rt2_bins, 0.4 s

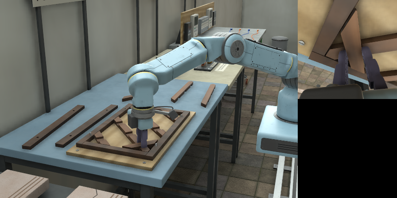R 481 563 39, 0 0 -100, 71 -70 0, 23. Base. Camera 78 1517 530, 35 -88 -32, -93 -37 -1

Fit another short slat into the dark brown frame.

0 128 128 128 128 128 128 122 128 128 128
